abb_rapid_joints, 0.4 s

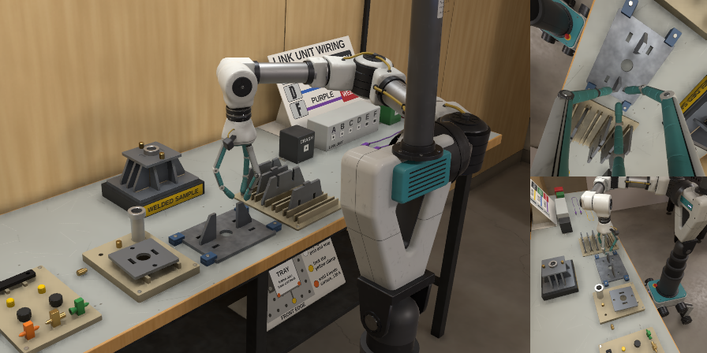R joints 98 24 -88 92 -87 95 -117, 508 -1 95, 0 -3 -100, 100 8 -1, 29, tips 0 -21 199, 18 10 199, -18 11 199. Torso joints 306. Base. Camera -667 916 868, 69 -58 -44, -64 -77 2
MoveAbsJ [98.2,24.4,-88.2,92.3,-86.8,95.1,-116.7], vmax, fine, tool0;
g_MoveTo 29.1;
Set_thumb [0.0,-21.1,199.2];
Set_index [18.1,10.0,199.1];
Set_middle [-18.3,10.6,199.2];
Set_torso [306.2];
Set_base [0.0,0.0,0.0];

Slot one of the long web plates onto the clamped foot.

MoveAbsJ [100.5,35.6,-85.9,92.5,-85.1,98.5,-127.4], vmax, fine, tool0;
g_MoveTo 29.3;
Set_thumb [0.0,-21.5,199.2];
Set_index [17.6,9.8,198.9];
Set_middle [-17.8,10.1,199.2];
